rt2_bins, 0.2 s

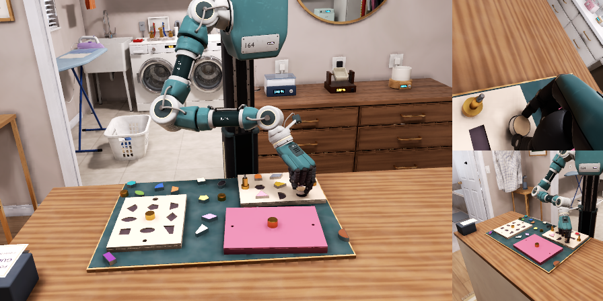R 469 7 931, 0 1 -100, 89 47 1, 15, tips 16 24 125, 16 63 126, 7 45 63, -10 43 56, -22 42 51. Base. Camera 1405 -462 1495, -89 24 -39, 27 96 -4

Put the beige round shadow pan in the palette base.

0 130 128 127 127 130 128 254 128 128 128 128 128 128 128 128 128 128 128 128 128 128 128 128 128 128
